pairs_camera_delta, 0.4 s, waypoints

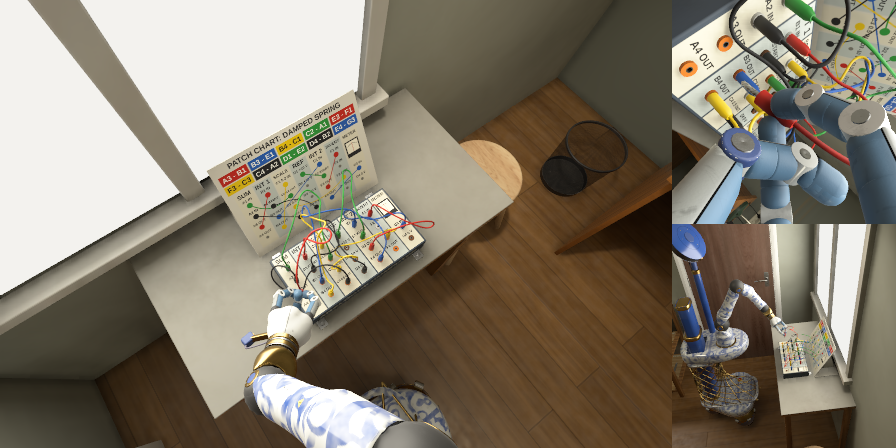R -75 148 860, 14 -47 87, 12 -86 -49, 17, tips 0 28 102, 10 -6 142, -9 -4 143. Base. Camera 995, 1 -37 -93

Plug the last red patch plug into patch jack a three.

position x=+3 y=-2 z=+39 rotation rx=+0.3 ry=-0.1 rz=-0.4 grip=+1 thumb thumb_x=+0 thumb_y=+0 thumb_z=+0 index index_x=-18 index_y=-1 index_z=-10 middle middle_x=+19 middle_y=-3 middle_z=-11 | base forward=+0 left=+0 turn_left=+0.0
